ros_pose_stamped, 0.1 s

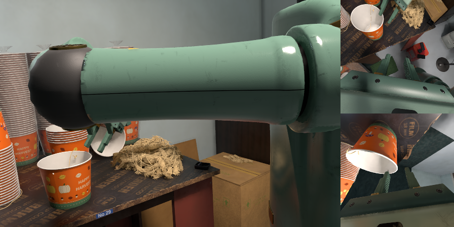R 655 -315 181, 35 56 -75, -93 25 -26, 41. L 542 -116 288, 9 -59 -80, -99 -14 -1, 38. Camera 230 590 467, 18 -96 -20, -98 -18 -6
right_pose: {position: {x: 0.6554, y: -0.3147, z: 0.1808}, orientation: {x: -0.605, y: 0.714, z: 0.107, w: 0.337}}
right_gripper: {position: 0.0415}
left_pose: {position: {x: 0.5420, y: -0.1158, z: 0.2885}, orientation: {x: 0.717, y: -0.622, z: 0.239, w: 0.203}}
left_gripper: {position: 0.0380}

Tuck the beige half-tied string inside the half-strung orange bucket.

right_pose: {position: {x: 0.6476, y: -0.3278, z: 0.2106}, orientation: {x: -0.606, y: 0.713, z: 0.109, w: 0.336}}
left_pose: {position: {x: 0.5421, y: -0.1159, z: 0.2882}, orientation: {x: 0.718, y: -0.622, z: 0.239, w: 0.203}}
left_gripper: {position: 0.0386}
